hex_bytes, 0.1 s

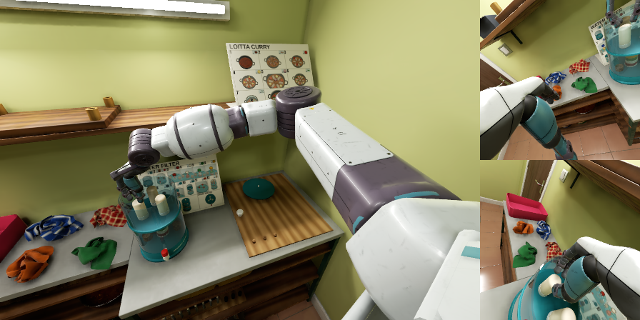R -387 450 487, 0 100 0, -88 0 47, 23, tips 21 36 154, 34 80 155, 9 79 155. L -589 475 132, 0 100 0, 55 0 -84, 119, tips 21 13 152, 30 -130 154, 6 -130 154. Base. Head -33 31. Camera 761, 0 52 86, 100 0 0

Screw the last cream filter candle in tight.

8068047FF7F57FC7F3EA9800800800800800800800800800800800800800800800000800800800800800800800800800800800800800800
